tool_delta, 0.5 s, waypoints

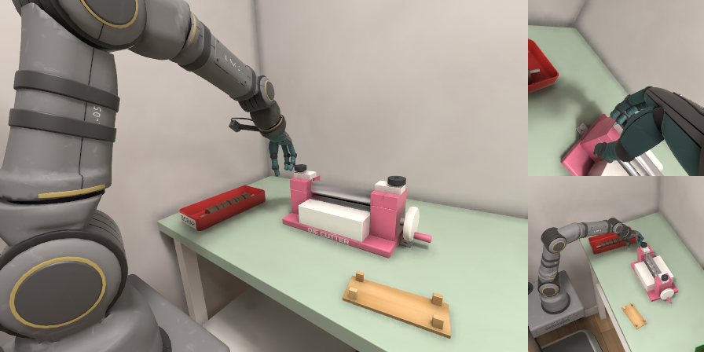R 36 166 628, 0 100 0, 58 0 81, 40, tips 13 12 104, 17 64 105, 4 65 105. Base. Camera 313, -2 28 96, 100 8 0

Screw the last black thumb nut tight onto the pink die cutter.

R476531502500500500502t500500500i500502500m500504501 B500500500
